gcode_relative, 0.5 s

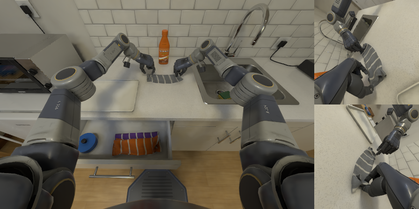R 709 -141 931, 29 4 -96, 1 100 4, 0, tips 14 36 125, 16 52 126, 6 45 63, -10 43 56, -22 42 51. L 711 55 956, 30 -4 -95, 1 100 -4, 22, tips 15 -21 124, 15 -73 125, 7 -44 74, -10 -41 66, -21 -39 60. Base. Head 0 52. Camera 111 -1 1369, 62 0 -79, 0 -100 0

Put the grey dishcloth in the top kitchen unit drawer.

T1 G91 G1 X0.0 Y0.0 Z0.0 A0.0 B0.0 C0.0 S0.3
T2 G91 G1 X-0.1 Y-7.8 Z-0.3 A0.0 B0.0 C0.0 S26.8
T2 M100 (thumb) 0.0 2.4 0.2
T2 M100 (index) 0.2 -3.1 0.1
